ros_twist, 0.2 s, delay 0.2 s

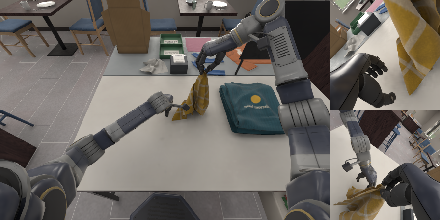R 573 -111 1097, 0 14 -99, 0 99 14, 0, tips 16 46 122, 21 60 126, 4 56 124, -12 53 122, -28 54 109. L 567 28 842, 7 -1 -100, -99 12 -7, 53, tips 15 -13 124, 21 -81 125, 4 -81 125, -13 -81 121, -28 -84 110. Base. Head 5 52. Camera 109 6 1429, 61 5 -79, 9 -100 0

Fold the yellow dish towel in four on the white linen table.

right_twist: {linear: {x: 0.000, y: 0.000, z: 0.000}, angular: {x: 0.00, y: 0.00, z: 0.00}}
right_gripper: {position: 0.000}
right_thumb: {thumb_x: 0.000, thumb_y: 0.000, thumb_z: 0.000}
right_index: {index_x: 0.000, index_y: 0.000, index_z: 0.000}
right_middle: {middle_x: 0.000, middle_y: 0.000, middle_z: 0.000}
right_ring: {ring_x: 0.000, ring_y: 0.000, ring_z: 0.000}
right_little: {little_x: 0.000, little_y: 0.000, little_z: 0.000}
left_twist: {linear: {x: 0.000, y: -0.080, z: -0.011}, angular: {x: 0.00, y: 0.00, z: 0.00}}
left_gripper: {position: 0.053}
left_thumb: {thumb_x: 0.000, thumb_y: 0.000, thumb_z: 0.000}
left_index: {index_x: 0.000, index_y: 0.000, index_z: 0.000}
left_middle: {middle_x: 0.000, middle_y: 0.000, middle_z: 0.000}
left_ring: {ring_x: 0.000, ring_y: 0.000, ring_z: 0.000}
left_little: {little_x: 0.000, little_y: 0.000, little_z: 0.000}
cmd_vel: {linear: {x: 0.000, y: 0.000}, angular: {z: 0.00}}
head: {pan: 0.00, tilt: 0.00}
